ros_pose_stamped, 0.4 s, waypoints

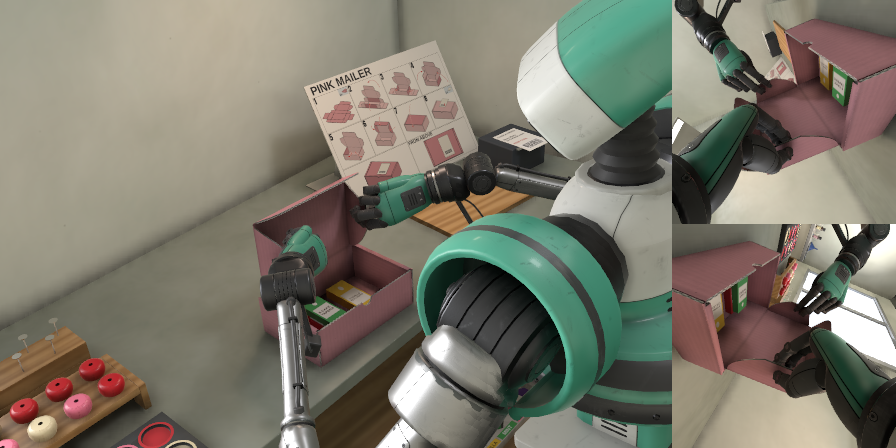R 546 -92 169, 94 7 -34, -7 100 1, 0, tips 18 39 123, 27 51 125, 6 51 123, -10 43 56, -22 42 51. L 546 97 165, 93 -7 -35, 8 100 0, 0, tips 15 -40 123, 22 -52 125, 5 -52 123, -10 -43 56, -22 -42 51. Base. Camera -283 690 808, 65 -57 -50, -69 -72 -9
right_pose: {position: {x: 0.5460, y: -0.0922, z: 0.1688}, orientation: {x: -0.026, y: 0.819, z: 0.026, w: 0.573}}
right_gripper: {position: 0.0000}
right_thumb: {thumb_x: 0.0177, thumb_y: 0.0388, thumb_z: 0.1230}
right_index: {index_x: 0.0275, index_y: 0.0510, index_z: 0.1246}
right_middle: {middle_x: 0.0061, middle_y: 0.0515, middle_z: 0.1231}
right_ring: {ring_x: -0.0101, ring_y: 0.0432, ring_z: 0.0558}
right_little: {little_x: -0.0218, little_y: 0.0417, little_z: 0.0511}
left_pose: {position: {x: 0.5460, y: 0.0974, z: 0.1648}, orientation: {x: 0.034, y: 0.820, z: -0.021, w: 0.570}}
left_gripper: {position: 0.0000}
left_thumb: {thumb_x: 0.0149, thumb_y: -0.0395, thumb_z: 0.1227}
left_index: {index_x: 0.0222, index_y: -0.0520, index_z: 0.1255}
left_middle: {middle_x: 0.0055, middle_y: -0.0518, middle_z: 0.1235}
left_ring: {ring_x: -0.0098, ring_y: -0.0432, ring_z: 0.0558}
left_little: {little_x: -0.0220, little_y: -0.0420, little_z: 0.0509}
base: {forward: 0.0000, left: 0.0000, turn_left: 0.000}

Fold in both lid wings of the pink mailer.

right_pose: {position: {x: 0.5483, y: -0.1200, z: 0.1667}, orientation: {x: -0.140, y: 0.813, z: 0.104, w: 0.556}}
right_thumb: {thumb_x: 0.0151, thumb_y: 0.0527, thumb_z: 0.1180}
right_index: {index_x: 0.0212, index_y: 0.0415, index_z: 0.1203}
right_middle: {middle_x: 0.0061, middle_y: 0.0496, middle_z: 0.1222}
right_ring: {ring_x: -0.0102, ring_y: 0.0435, ring_z: 0.0555}
right_little: {little_x: -0.0211, little_y: 0.0408, little_z: 0.0520}
left_pose: {position: {x: 0.5471, y: 0.1253, z: 0.1636}, orientation: {x: 0.145, y: 0.814, z: -0.098, w: 0.554}}
left_thumb: {thumb_x: 0.0152, thumb_y: -0.0523, thumb_z: 0.1178}
left_index: {index_x: 0.0203, index_y: -0.0395, index_z: 0.1204}
left_middle: {middle_x: 0.0055, middle_y: -0.0489, middle_z: 0.1214}
left_ring: {ring_x: -0.0099, ring_y: -0.0434, ring_z: 0.0557}
left_little: {little_x: -0.0217, little_y: -0.0420, little_z: 0.0509}
base: {forward: 0.0001, left: 0.0002, turn_left: 0.000}
